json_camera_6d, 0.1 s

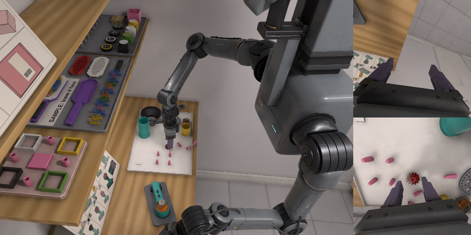R -39 128 1528, -4 74 67, -18 -67 72, 50. L -49 449 947, -50 71 49, 14 63 -77, 94. Base. Camera 1175, 4 -74 -67
{"right": {"position": [-0.039, 0.128, 1.528], "rotation": [-0.983, 0.092, -0.157, -0.178, -0.669, 0.722], "gripper": 0.050}, "left": {"position": [-0.049, 0.449, 0.947], "rotation": [0.856, 0.317, 0.409, 0.135, 0.625, -0.768], "gripper": 0.094}, "base": [0.000, 0.000, 0.000]}

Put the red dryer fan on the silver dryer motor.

{"right": {"position": [-0.040, 0.134, 1.537], "rotation": [-0.983, 0.089, -0.158, -0.177, -0.670, 0.721], "gripper": 0.050}, "left": {"position": [-0.049, 0.449, 0.947], "rotation": [0.856, 0.317, 0.409, 0.135, 0.625, -0.769], "gripper": 0.094}, "base": [0.000, 0.000, 0.000]}
